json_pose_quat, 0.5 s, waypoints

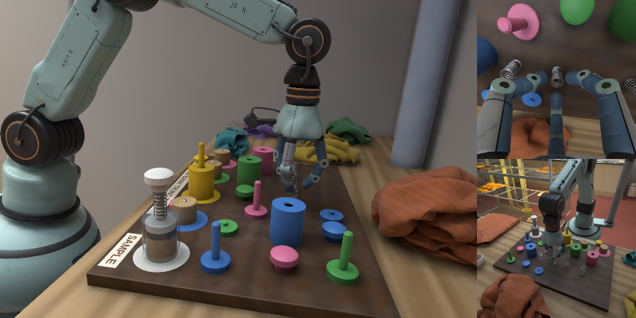R 495 -118 72, 0 0 -100, 50 87 0, 29, tips 0 -23 147, 19 11 147, -20 11 147. Base. Camera 368 -687 297, 3 95 -31, 100 -2 4
{"arm": {"position": [0.495, -0.118, 0.072], "rotation": [0.000, -0.257, -0.966, -0.001], "gripper": 0.029, "thumb": [0.000, -0.023, 0.147], "index": [0.019, 0.011, 0.147], "middle": [-0.020, 0.011, 0.147]}, "base": [0.000, 0.000, 0.000]}

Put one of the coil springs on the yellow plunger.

{"arm": {"position": [0.495, -0.117, 0.057], "gripper": 0.001, "thumb": [0.000, -0.013, 0.147], "index": [0.012, 0.006, 0.147], "middle": [-0.012, 0.006, 0.147]}}
